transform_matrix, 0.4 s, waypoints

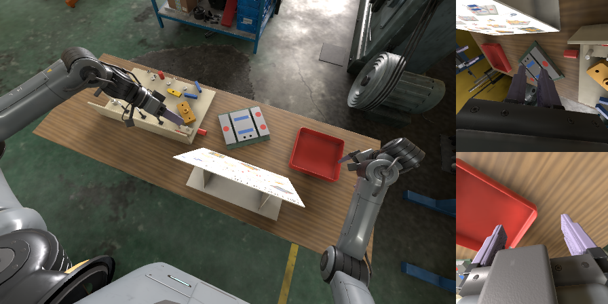R 542 -360 126, 0 0 -100, -74 -67 0, 94. L 460 316 232, 13 -65 -75, 42 72 -55, 22. Base. Camera 212 20 777, 34 13 -93, 37 -93 0
right matrix: 0.673 -0.740 0.002 0.542 -0.740 -0.673 0.000 -0.360 0.001 -0.002 -1.000 0.126; gripper: 0.094
left matrix: -0.896 0.423 0.132 0.460 0.244 0.720 -0.649 0.316 -0.370 -0.549 -0.749 0.232; gripper: 0.022
base: 0.000 0.000 0.000

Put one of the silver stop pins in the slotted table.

right matrix: 0.673 -0.740 0.002 0.542 -0.740 -0.673 0.001 -0.360 0.001 -0.002 -1.000 0.126
left matrix: -0.846 0.533 -0.010 0.477 0.469 0.734 -0.491 0.278 -0.254 -0.420 -0.871 0.217
